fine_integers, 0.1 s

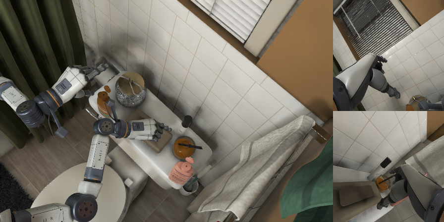R 639 -273 412, 33 -38 -86, 71 -50 49, 71, tips 15 -12 123, 15 104 124, 6 44 74, -10 40 66, -21 39 59. L 559 -66 647, 81 -6 -58, -58 1 -81, 72, tips 16 12 123, 15 -105 124, 6 -44 74, -10 -40 66, -21 -39 60. Camera 281 -468 1505, 38 19 -91, 68 -72 13
63864,-27312,41162,23450,11720,1749,7073,1517,-1176,12317,1509,10416,12421,603,4377,7427,-966,4002,6640,-2133,3921,5942,55856,-6604,64689,-16268,17028,-9011,7186,1565,1234,12297,1543,-10540,12378,581,-4366,7432,-1035,-4043,6587,-2135,-3901,5980

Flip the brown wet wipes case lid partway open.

63860,-27319,41162,23452,11719,1748,7064,1451,-1182,12327,1573,10528,12401,602,4376,7415,-970,4004,6648,-2113,3931,5946,55856,-6605,64690,-16266,17060,-9003,7173,1571,1254,12348,1547,-10535,12381,579,-4367,7442,-1051,-4121,6505,-2099,-3902,5977
